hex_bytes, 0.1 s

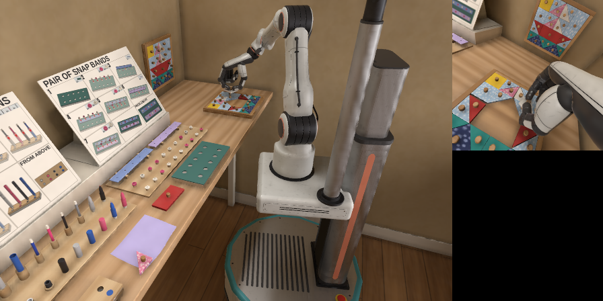R 23 581 1456, -12 97 -22, -97 -6 25, 0, tips 24 51 155, 26 81 157, 9 62 99, -14 58 88, -31 57 79. Base. Camera 640, 0 54 84, 100 0 0

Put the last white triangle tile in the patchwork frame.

85D7D181B85480C6C4FFF800800800800800800800800800800800800800800800800800800
